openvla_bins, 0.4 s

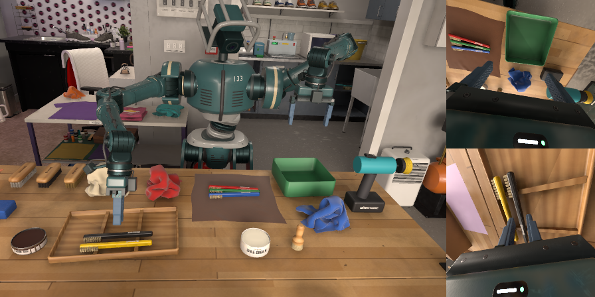R -284 190 827, -4 100 3, -17 -4 98, 24. L 286 -91 1028, -6 90 42, 100 4 5, 110. Base. Camera 604, 6 -90 -43

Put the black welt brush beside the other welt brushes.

128 143 129 127 127 128 56 128 128 128 128 128 128 255 128 128 128
